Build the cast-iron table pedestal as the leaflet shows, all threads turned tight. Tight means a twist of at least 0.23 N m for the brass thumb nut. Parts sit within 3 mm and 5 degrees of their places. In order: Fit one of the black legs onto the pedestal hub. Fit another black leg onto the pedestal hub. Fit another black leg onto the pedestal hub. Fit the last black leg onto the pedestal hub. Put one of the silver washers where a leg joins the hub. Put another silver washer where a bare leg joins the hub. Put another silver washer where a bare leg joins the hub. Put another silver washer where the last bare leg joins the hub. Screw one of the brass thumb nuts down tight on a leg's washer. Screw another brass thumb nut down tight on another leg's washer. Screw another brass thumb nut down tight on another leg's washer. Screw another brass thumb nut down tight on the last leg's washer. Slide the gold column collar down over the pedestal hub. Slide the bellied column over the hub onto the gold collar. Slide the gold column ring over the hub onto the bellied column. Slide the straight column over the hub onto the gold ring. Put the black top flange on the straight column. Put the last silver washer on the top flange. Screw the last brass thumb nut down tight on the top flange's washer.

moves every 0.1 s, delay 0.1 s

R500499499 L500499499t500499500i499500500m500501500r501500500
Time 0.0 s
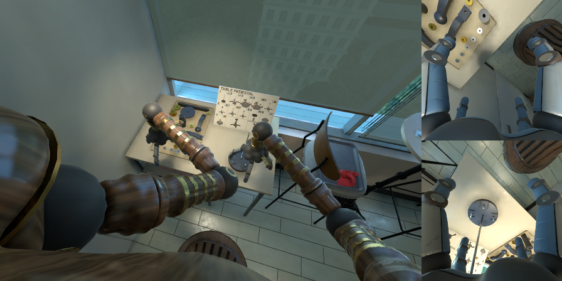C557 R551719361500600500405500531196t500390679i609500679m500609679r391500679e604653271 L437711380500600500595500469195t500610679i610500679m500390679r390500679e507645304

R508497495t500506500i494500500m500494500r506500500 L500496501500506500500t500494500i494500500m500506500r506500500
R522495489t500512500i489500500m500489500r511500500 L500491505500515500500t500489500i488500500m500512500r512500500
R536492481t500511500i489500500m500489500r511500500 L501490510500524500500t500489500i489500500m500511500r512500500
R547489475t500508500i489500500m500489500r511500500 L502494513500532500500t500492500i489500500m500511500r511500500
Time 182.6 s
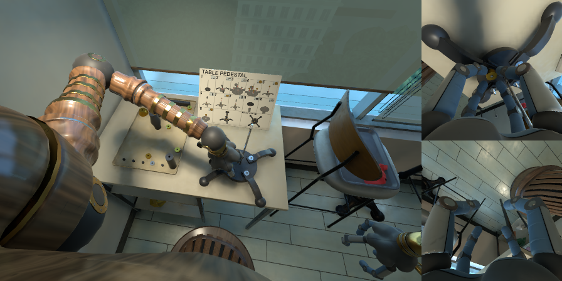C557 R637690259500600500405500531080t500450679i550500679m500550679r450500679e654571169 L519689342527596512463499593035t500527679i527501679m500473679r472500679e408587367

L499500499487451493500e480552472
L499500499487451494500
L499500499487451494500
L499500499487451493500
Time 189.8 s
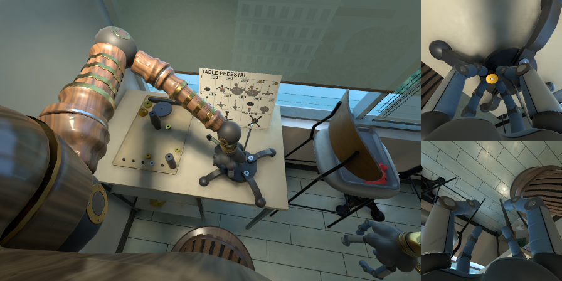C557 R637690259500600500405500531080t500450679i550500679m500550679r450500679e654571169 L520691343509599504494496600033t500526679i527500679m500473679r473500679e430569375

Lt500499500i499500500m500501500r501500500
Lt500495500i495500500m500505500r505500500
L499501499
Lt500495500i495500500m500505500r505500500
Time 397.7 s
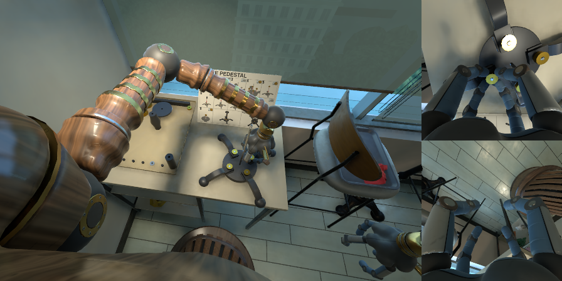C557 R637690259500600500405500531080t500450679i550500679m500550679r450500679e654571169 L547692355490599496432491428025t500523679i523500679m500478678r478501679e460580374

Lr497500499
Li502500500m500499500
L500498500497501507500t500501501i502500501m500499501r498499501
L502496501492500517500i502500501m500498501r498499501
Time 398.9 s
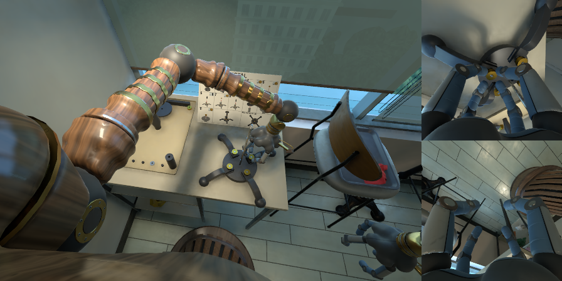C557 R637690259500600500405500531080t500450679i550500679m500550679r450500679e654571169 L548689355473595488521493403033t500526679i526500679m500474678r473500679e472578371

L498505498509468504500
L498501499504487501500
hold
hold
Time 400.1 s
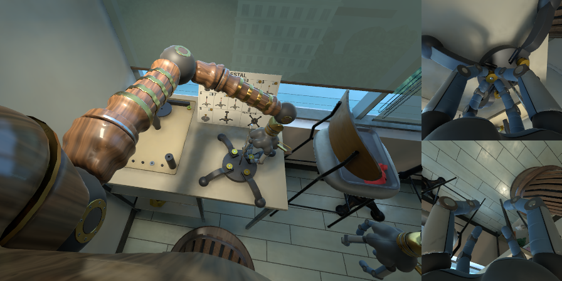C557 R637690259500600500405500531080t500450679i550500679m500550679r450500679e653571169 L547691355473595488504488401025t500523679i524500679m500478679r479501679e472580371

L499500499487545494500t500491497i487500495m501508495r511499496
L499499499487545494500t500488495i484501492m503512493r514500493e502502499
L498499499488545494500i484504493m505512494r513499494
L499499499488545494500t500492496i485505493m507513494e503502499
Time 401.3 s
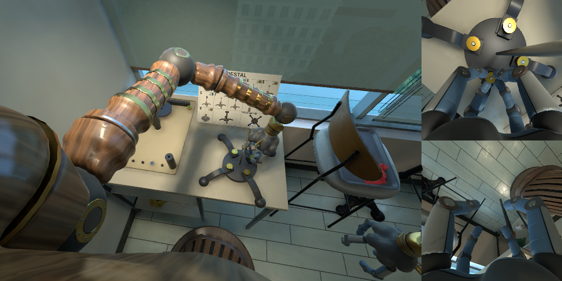C557 R637690259500600500405500531080t500450679i550500679m500550679r450500679e654571168 L548691355473595488404473503018t500518677i522496679m495480678r482504678e471581371

hold
Lt500498499i492504496m504506497r506496497
Lt500500499i499500500m500501500r501500500
L498501498t500501500i501500500m500499500r499500500
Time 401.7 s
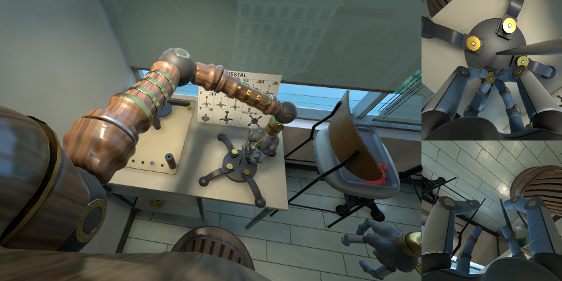C557 R637690259500600500405500531080t500450679i550500679m500550679r450500679e653571168 L547691355473595488404473503019t500518677i522496679m495479678r481504678e471581371

Lt500502500i502501500m501498500r499500500
Lt500502500i502501500m502498500r498499500
Lt500503500i503501500m501497500r498499500
Lt500504500m501497500r497499499
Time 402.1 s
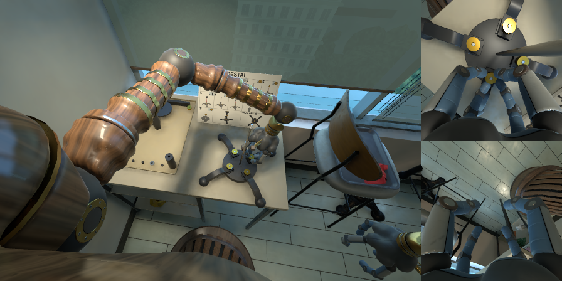C557 R637690259500600500405500531080t500450679i550500679m500550679r450500679e654571169 L547691355473595488404473504024t500520677i525496679m495477678r479505678e471581371

Li502500500
L499498499503491501500m501499500r499500500
L499494500508473503500t500501501i500502500m502499500r497498501e503495500
L500493500512460505500t500502502i500503500m503499501r497497501e504494500
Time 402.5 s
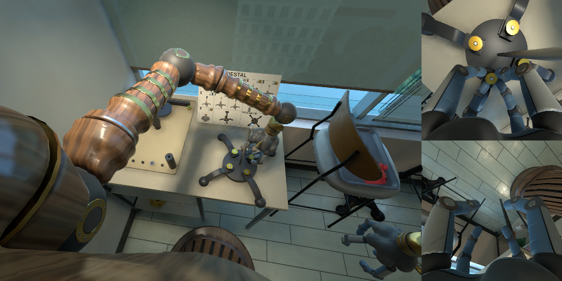C557 R637690259500600500405500531080t500450679i550500679m500550679r450500679e654571169 L547691355473595488405471492029t500524677i527496679m496475678r477504678e471581371

L499496500513456506500t500502502m503499501e505498499
L499499499512456506500t500502501e503500499
L498500499513456505500i500501500
L498501499513456505500m501500500r499499500e501498500
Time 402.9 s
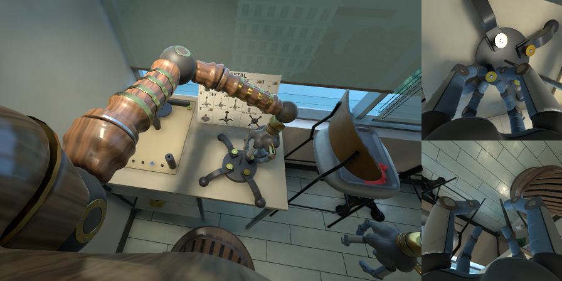C557 R637690259500600500405500531080t500450679i550500679m500550679r450500679e653571169 L548690355472595488434472430033t500526679i527499679m499473679r474501678e472580371

L498502499513455505500
L498502499512460502500
L497501498510471496500e486497504
L496500498509482491500
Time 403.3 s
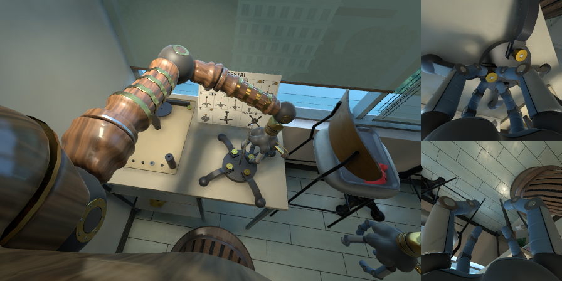C557 R637690259500600500405500531080t500450679i550500679m500550679r450500679e653571169 L547691355475596489490486401033t500526679i527500679m500473679r473500678e471579371

L496500499508488489500
L497500499505492490500
L498500499502496495500
hold
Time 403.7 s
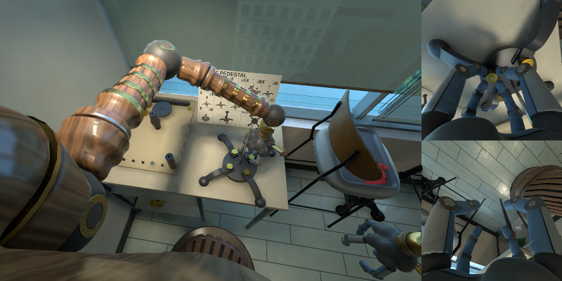C557 R637690259500600500405500531080t500450679i550500679m500550679r450500679e654571169 L547691355490599495506496400033t500526679i527500679m500473679r473500678e461577374

L499499499
L499499499
Lt500496501i494500500m500505500r504500501
L499501499
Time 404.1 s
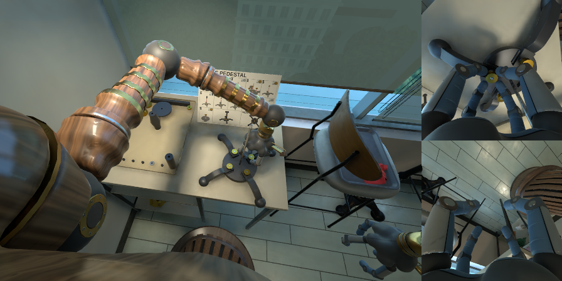C557 R637690259500600500405500531080t500450679i550500679m500550679r450500679e653571169 L547691355490599496506496400033t500526679i527500679m500473679r473500678e460577374

L499502499t500495500i494500500m500506500r505500500
Lt500499499i499500499m500506499r506500499
L498500500500509500500t500498499i498500499m500502499r502500499
L498500499498528499500t500490496i487500494m500512494r512500494e504495500
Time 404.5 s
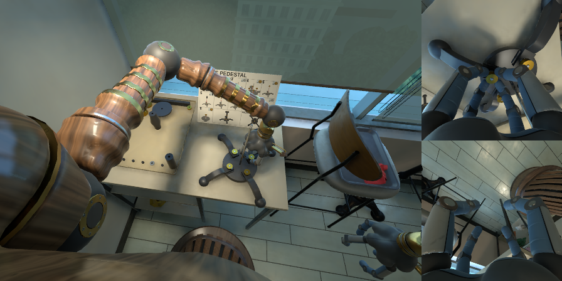C557 R637690259500600500405500531080t500450679i550500679m500550679r450500679e654571169 L547692355490599496504496400025t500523679i523500679m500478680r477501680e460578374

L499500499496537498500t500482491i476501487m501522487r522499487
L499500500497524499500t500481490i473503485m503525485r524497486
L498500500499508500500t500484490i476506486m506523486r522495487
Lt500483490i476508486m507523486r523493486
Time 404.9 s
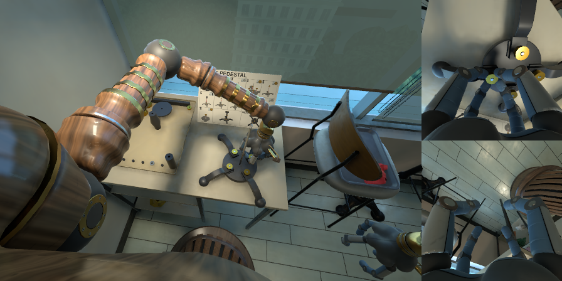C557 R637690259500600500405500531080t500450679i550500679m500550679r450500679e654571169 L547692355490599495466492406021t500521679i520495679m496480678r479504678e461577374

Lt500481489i473508483m508526484r526493484
L498499499500504500500t500478487i469509480m508530481r530492481
L498499499498522499500e503495500
L498499500496537498500i469510480m509530480r530492481
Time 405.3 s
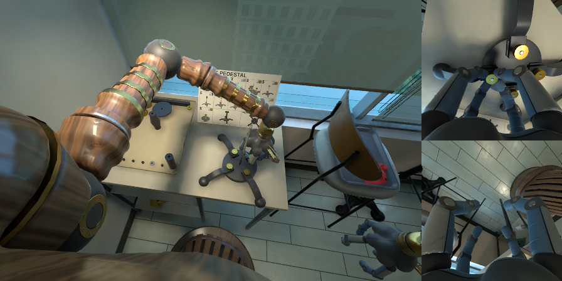C557 R637690259500600500405500531080t500450679i550500679m500550679r450500679e654571169 L547692355490599496459492409021t500520679i520495678m496480678r480504678e461577374

L499499500497529499500m510530480r529491481
L499499500499512500500i469512480m512529481r528489482
L499499500500503500500
Li469514479m514529481r527487482
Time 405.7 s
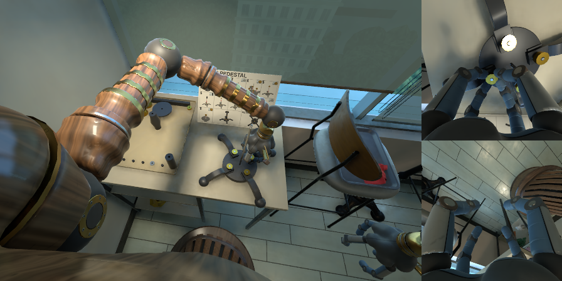C557 R637690259500600500405500531080t500450679i550500679m500550679r450500679e654571169 L547692355490599496432490428020t500520679i520495678m494481678r481505678e461576374

hold
Lt499479487i469515479m515529481r527485482
Lt499479487i470516479
hold
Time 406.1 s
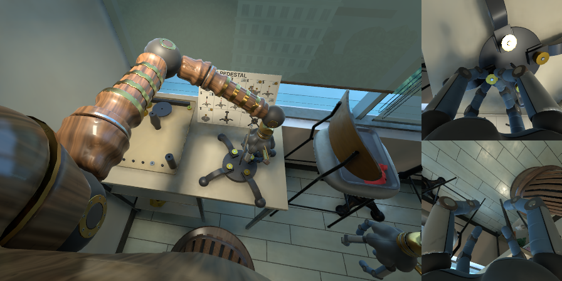C557 R637690259500600500405500531080t500450679i550500679m500550679r450500679e654571169 L547692355491599496432490427020t500520679i520496678m496481678r480502678e461576374

hold
hold
hold
hold
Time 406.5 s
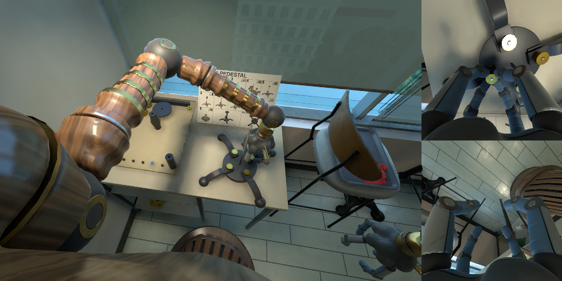C557 R637690259500600500405500531080t500450679i550500679m500550679r450500679e654571169 L547692355491599496432490427020t500520679i520500679m498481678r481501678e461576374

Lt500489494i483504491m504515492r514496492
Lt500499500i500499500m499500500r500501500
Lt500501500i501500500m500499500r499500500
Lt500501500i501501500m501499500r499499500
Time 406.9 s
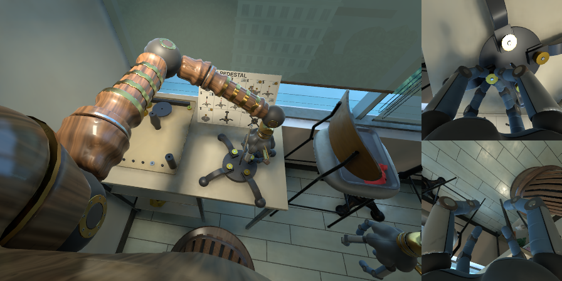C557 R637690259500600500405500531080t500450679i550500679m500550679r450500679e654571169 L547692355491599496432490427023t500522679i522499679m497479678r479502678e461576374

Lt500501499i501501499m501499499r499499499
Lt500502499i502501499m501498499r498499499
Lt500503499i503501499m501497499r497499499
Lm501498500r498500500
L499498498501490500500t500501500m501498501e496512499
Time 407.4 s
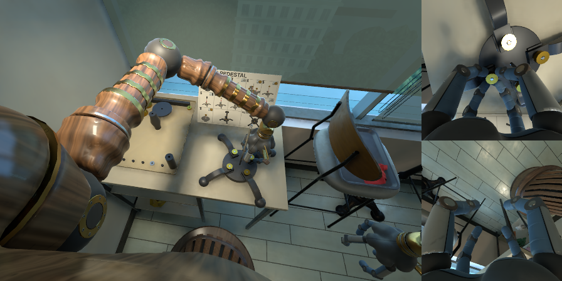C557 R637690259500600500405500531080t500450679i550500679m500550679r450500679e654571169 L547692355490599496431490428028t500525679i524500678m498477677r477501677e462576374

L499497498503471501500i501500501m501498501r499500501e486535496
L498498500504458502500m501498501r499499501
L498499500505454502500r499499501
L499499500505456502500
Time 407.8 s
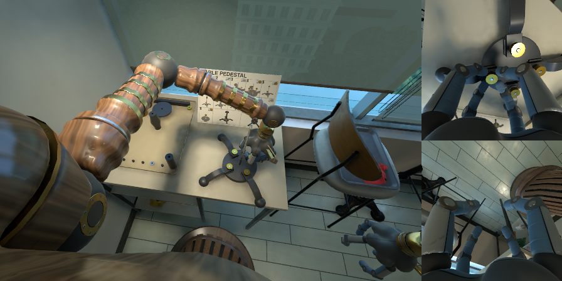C557 R637690259500600500405500531080t500450679i550500679m500550679r450500679e654571169 L547692355490599495463492407031t500526678i526500679m499475678r475500678e457586373

L499499499503471501500
L499499499
hold
hold
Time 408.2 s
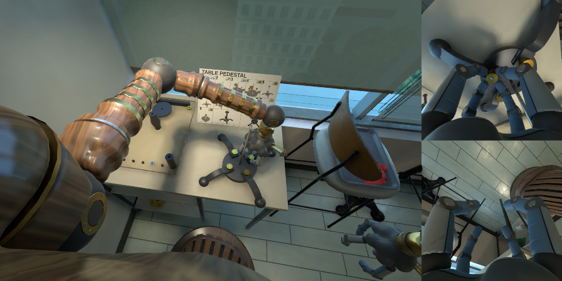C557 R637691259500600500405500531080t500450679i550500679m500550679r450500679e654571169 L547692355490599496506496400032t500526678i526500679m499474678r474500679e455589372

hold
L499500500500500500500
Lt500496500i495500500m501504500r505500500
L499501499
L498501499t500496500i494500500m500504500r505500500
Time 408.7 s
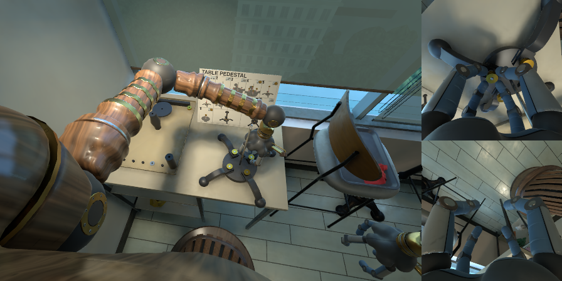C557 R637691259500600500405500531080t500450679i550500679m500550679r450500679e654571169 L547692355490599496506496400030t500525679i525500679m500475679r475500679e456590372

Lt500501500i494500499m500504500r506500499
L499500499499509499500i499500499m500505500r500500499
L499500499498527499500t500496499i493500497m500504498r506500497e506494501
L498500499497537499500t500487494i481501490m500516491r518500490
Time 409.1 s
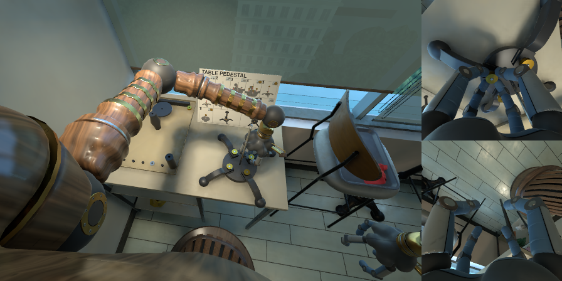C557 R637691259500600500405500531080t500450679i550500679m500550679r450500679e654571169 L547692355491599496500496400025t500524679i522499680m500479679r478500680e455590372

L499500499498525499500t500480489i470502482m501526483r529499483
Lt500484491i475505485m504522486r524497486
Lt500483490i474507484m507523485r526494484
Lt500481489i471508482m507526484r528493482
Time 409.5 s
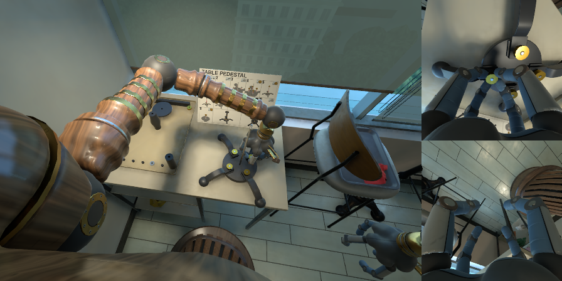C557 R637690259500600500405500531080t500450679i550500679m500550679r450500679e654571169 L547692355490599496466493406022t500522678i520495679m495480678r480504678e456588372

L499499499499505500500t500479487i469509479m508528481r531493479e504498500
L499499499498522499500r531493480
L499499499496537498500i469510479r531492480e505493501
L499499499497530499500i469513480m511527482r530490480
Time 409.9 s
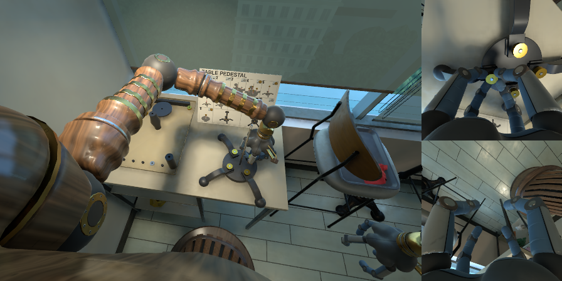C557 R637690259500600500405500531080t500450679i550500679m500550679r450500679e654571169 L547692355491599496453492412020t500521678i520493678m494481677r480505678e457587372

Li469517480m513527483r529488481
L499498499500503500500i470520480m515526483r529487481
hold
Li470522479m517526483r528486481
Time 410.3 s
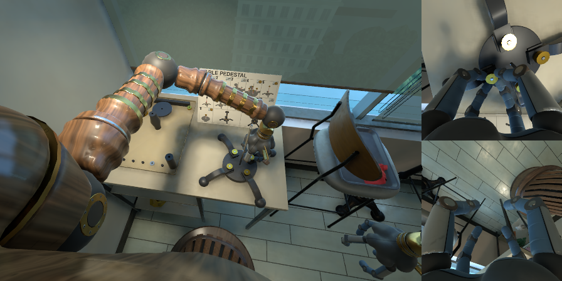C557 R637690259500600500405500531080t500450679i550500679m500550679r450500679e654571168 L547692355490599496432491428019t500521678i519491678m493482677r481504678e457585373

hold
Lt499479487i469523479m517525483r528487481
Lt499479487i469523479m517525484
hold
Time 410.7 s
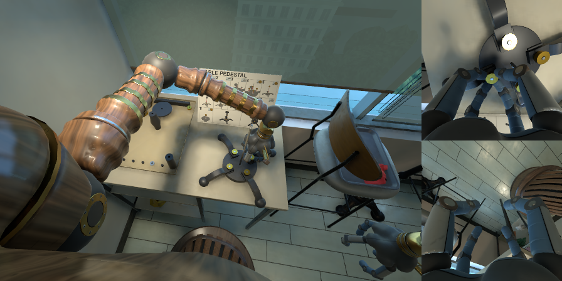C557 R637690259500600500405500531080t500450679i550500679m500550679r450500679e654571168 L547692355491599496432491427020t500521678i520492678m494482677r481500678e457585373

Lt499478487i469523478m518524484r527490482
Lt499478487
Lt499478487m519523484
Lt499478487m516523485
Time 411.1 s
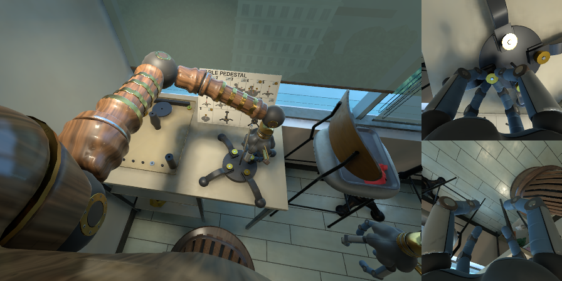C557 R637690259500600500405500531080t500450679i550500679m500550679r450500679e654571168 L547692355491599496432491427020t500522678i520493678m502482677r481498678e457585373

Lt499477486m506522486r528492481
hold
Lt499477486m503522487
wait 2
Lt500486492i478512487m502513492r518497490
Lt500498499i496503499m500503499r503499499
Lt500501500i501500500m500499500r499500500
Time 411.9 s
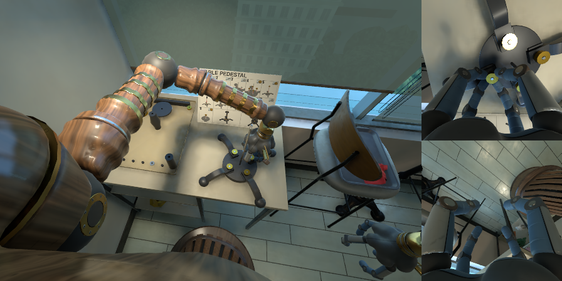C557 R637690259500600500405500531080t500450679i550500679m500550679r450500679e654571168 L547692355491599496432491427021t500522678i520493678m504482677r481498678e457585373

Lt500501500i501501500m501499500
Lt500502499i502502499m501499499r499499499
Lt500502499i502502499m501498499r498499499
Lt500506500i508504500m500493500r492500500
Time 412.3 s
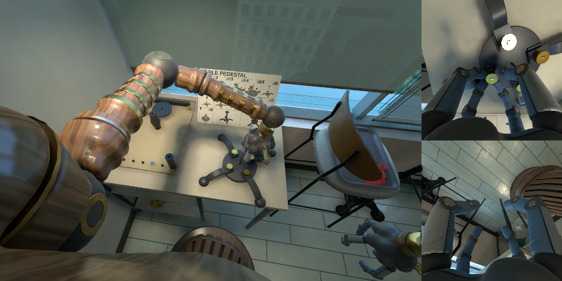C557 R637690259500600500405500531080t500450679i550500679m500550679r450500679e654571168 L547692355490599496431491428026t500525678i523492678m504479677r478498678e457585373

Lt500505501i509505500m498491501r491502500
Li506505501m497493502r494502501
hold
L501494500500500501500i500502501m498499501
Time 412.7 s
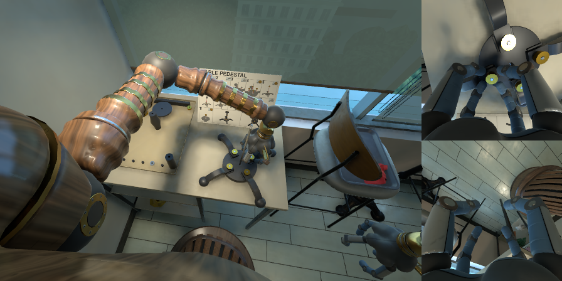C557 R637690259500600500405500531080t500450679i550500679m500550679r450500679e654571169 L547692355490599496431490428040t500530679i530498679m502471678r470499678e457585373

L507481503499500502500r500501500
L514472507497500506500e524484499
L522472511494500513500
L524479510493500515500
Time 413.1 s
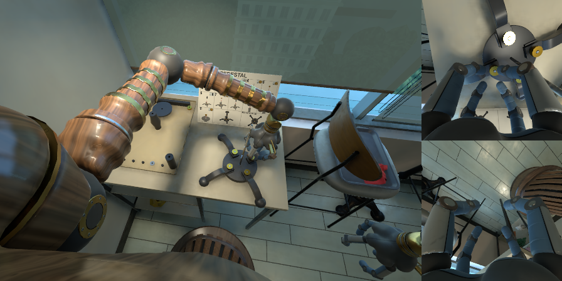C557 R637690259500600500405500531080t500450679i550500679m500550679r450500679e654571169 L552684357483598493432483429040t500530679i530499679m500470679r470500679e463581373

L515489504
hold
L496499499501500500500
hold
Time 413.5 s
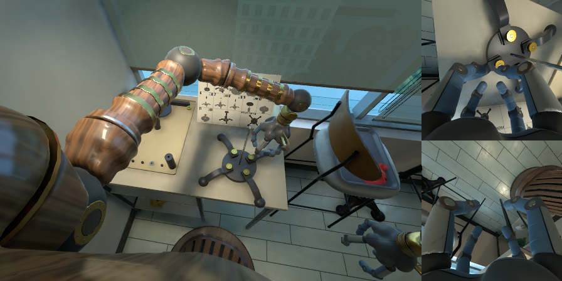C557 R636690259500600500405500531080t500450679i550500679m500550679r450500679e653571169 L556680359473595487435472430040t500530679i530499679m500470679r470500679e475579370

L494497504
L486494515500500499500
L474490527500500498500e473491509
L461487538501500498500e462487511
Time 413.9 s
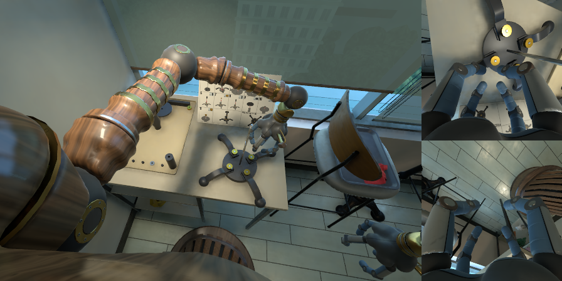C557 R637690259500600500405500531080t500450679i550500679m500550679r450500679e653571169 L552678364474596488434473430040t500530679i530499679m500470679r470500679e473579371

L453485543501500497500e454488510
L450485544501500497500e453487508
L450487542501500497500e455488505
L449488540502500498500e454490502
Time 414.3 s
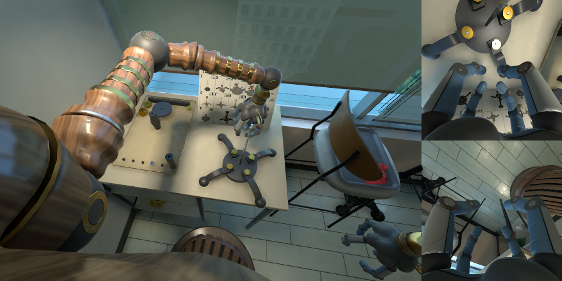C557 R637690259500600500405500531080t500450679i550500679m500550679r450500679e654570168 L533672383478597490433477429040t500530679i530499679m500470679r470500679e453571375

L447489539502500498500e452491499
L445492537501500498500e453493497
L443494535501500497500e454494495
L442495533502500497500e455494493
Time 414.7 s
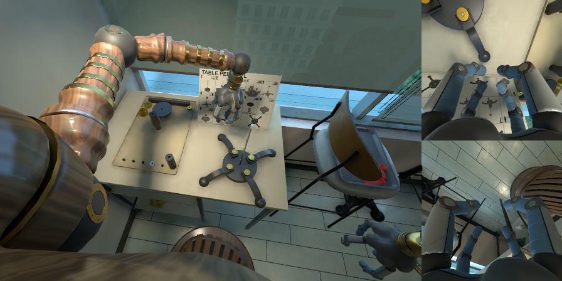C557 R637690259500600500405500531080t500450679i550500679m500550679r450500679e654571168 L510668400482598491432481429040t500530679i530499679m500470679r470500679e430568375

L441496532502500497500e457495491
L440498530501499498500e459499489
L439498529501499498500e460499487
L439500528502500497500e462498486
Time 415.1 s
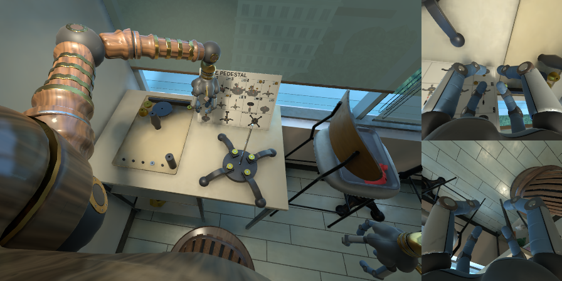C557 R637690259500600500405500531080t500450679i550500679m500550679r450500679e654570168 L484667414486599493432485428040t500530679i530499679m500470679r470500679e410565371

L439501527502500497500e464499485
L438502525502500497500e466502484
L437503523502500497500e467506483
L436504522502500498500e471506483
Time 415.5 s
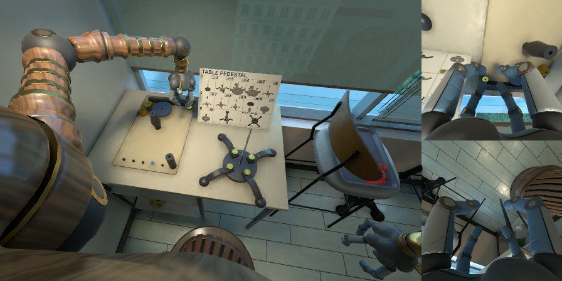C557 R637690259500600500405500531080t500450679i550500679m500550679r450500679e654571168 L458668426491599495431490428040t500530679i530499679m500470679r470500679e392565363

L436507520502500498500e474508484
L436508517502500497500e474506482
L436511512501500497500e475510481
L435511510502500498500e477510481
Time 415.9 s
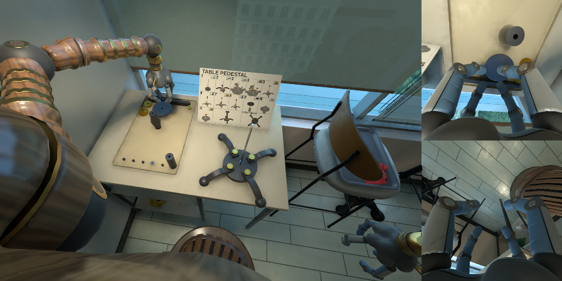C557 R637690259500600500405500531080t500450679i550500679m500550679r450500679e654571168 L430671435496600497431495428040t500530679i530499679m500470679r470500679e379568355

L436517506502500498500e480514483
L437517505502500498500e483514484
L446519503e489516487
L463521503501499499500e497516494
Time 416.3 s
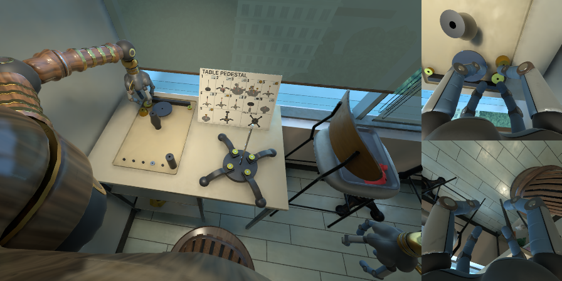C557 R638690259500600500405500531080t500450679i550500679m500550679r450500679e655571168 L402679439499600499430499428040t500530679i530499679m500470679r470500679e370574347

L481519501
L493510500
hold
hold
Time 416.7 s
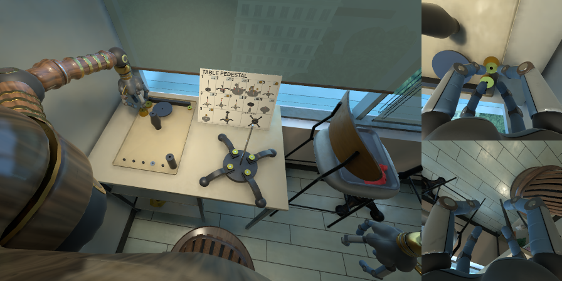C557 R638690259500600500405500531080t500450679i550500679m500550679r450500679e655571168 L394686439500600499431500428040t500530679i530499679m500470679r470500679e369579345

hold
L500499499501500500500
L500500499
L501508498
